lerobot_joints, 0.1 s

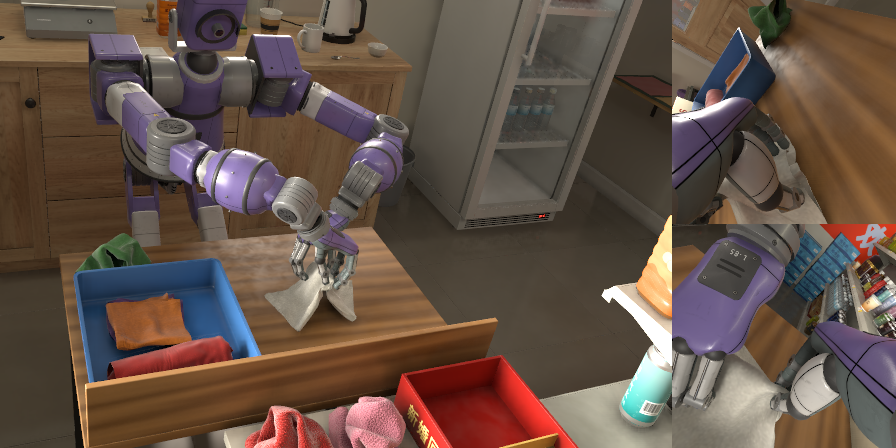R joints 120 -7 -90 38 115 -60 -53, 610 167 88, 7 2 -100, 1 100 2, 0, tips 14 34 125, 20 50 125, 5 49 126, -13 47 122. L joints 94 58 -64 105 94 -61 -57, 521 171 43, 27 4 -96, 1 100 5, 50, tips 15 -15 124, 21 -79 125, 4 -79 125, -12 -80 121. Torso joints 340. Base. Camera 1634 -404 927, -75 41 -52, 39 91 16
{"right_j1.pos": 120.0, "right_j2.pos": -7.0, "right_j3.pos": -89.7, "right_j4.pos": 38.3, "right_j5.pos": 114.8, "right_j6.pos": -59.7, "right_j7.pos": -53.2, "right_grip.pos": 0, "right_thumb_x.pos": 14.3, "right_thumb_y.pos": 34.2, "right_thumb_z.pos": 124.8, "right_index_x.pos": 20.4, "right_index_y.pos": 49.8, "right_index_z.pos": 125.5, "right_middle_x.pos": 4.5, "right_middle_y.pos": 49.0, "right_middle_z.pos": 126.1, "right_ring_x.pos": -12.9, "right_ring_y.pos": 46.6, "right_ring_z.pos": 121.7, "left_j1.pos": 93.7, "left_j2.pos": 57.6, "left_j3.pos": -64.3, "left_j4.pos": 104.6, "left_j5.pos": 93.6, "left_j6.pos": -61.4, "left_j7.pos": -57.1, "left_grip.pos": 52, "left_thumb_x.pos": 14.6, "left_thumb_y.pos": -14.6, "left_thumb_z.pos": 124.4, "left_index_x.pos": 21.1, "left_index_y.pos": -79.3, "left_index_z.pos": 125.2, "left_middle_x.pos": 4.1, "left_middle_y.pos": -79.4, "left_middle_z.pos": 125.3, "left_ring_x.pos": -12.2, "left_ring_y.pos": -79.7, "left_ring_z.pos": 121.3, "t1.pos": 339.9, "forward.pos": 0.0, "left.pos": 0.0, "turn_left.pos": 0.0}

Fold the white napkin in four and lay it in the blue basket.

{"right_j1.pos": 120.0, "right_j2.pos": -7.0, "right_j3.pos": -89.7, "right_j4.pos": 38.3, "right_j5.pos": 114.8, "right_j6.pos": -59.7, "right_j7.pos": -53.2, "right_grip.pos": 0, "right_thumb_x.pos": 17.4, "right_thumb_y.pos": 55.7, "right_thumb_z.pos": 117.2, "right_index_x.pos": 19.6, "right_index_y.pos": 38.3, "right_index_z.pos": 121.3, "right_middle_x.pos": 4.9, "right_middle_y.pos": 41.5, "right_middle_z.pos": 122.2, "right_ring_x.pos": -12.9, "right_ring_y.pos": 46.5, "right_ring_z.pos": 121.7, "left_j1.pos": 94.2, "left_j2.pos": 56.1, "left_j3.pos": -65.5, "left_j4.pos": 104.3, "left_j5.pos": 90.4, "left_j6.pos": -61.9, "left_j7.pos": -55.6, "left_grip.pos": 52, "left_thumb_x.pos": 14.6, "left_thumb_y.pos": -14.4, "left_thumb_z.pos": 124.4, "left_index_x.pos": 21.1, "left_index_y.pos": -78.9, "left_index_z.pos": 125.1, "left_middle_x.pos": 4.1, "left_middle_y.pos": -79.4, "left_middle_z.pos": 125.3, "left_ring_x.pos": -12.2, "left_ring_y.pos": -79.9, "left_ring_z.pos": 121.3, "t1.pos": 339.9, "forward.pos": 0.0, "left.pos": 0.1, "turn_left.pos": 0.0}
